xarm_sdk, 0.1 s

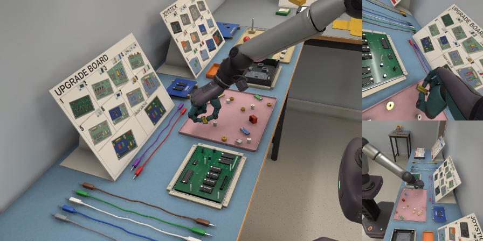R 576 -1 51, 1 0 -100, 84 54 1, 4, tips 18 33 106, 18 60 108, 7 45 63, -10 42 57, -21 41 52. Base. Camera 276 859 693, 33 -75 -57, -92 -39 -3
arm.set_servo_cartesian([576.0, -0.9, 50.7, 179.7, 0.4, 123.0])
arm.set_gripper_position(38)
arm.move_thumb(17.8, 32.9, 106.1)
arm.move_index(18.4, 59.8, 108.1)
arm.move_middle(6.6, 44.7, 63.1)
arm.move_ring(-10.2, 41.5, 56.6)
arm.move_little(-21.5, 40.5, 51.7)
base.move(0.0, 0.0, 0.0)

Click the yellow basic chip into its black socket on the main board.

arm.set_servo_cartesian([554.7, 23.6, 66.1, 180.2, 0.2, 135.0])
arm.set_gripper_position(0)
arm.move_thumb(18.4, 36.9, 103.9)
arm.move_index(19.1, 55.0, 105.8)
arm.move_middle(6.6, 44.7, 63.0)
arm.move_ring(-10.0, 42.3, 55.9)
arm.move_little(-20.9, 40.3, 51.7)
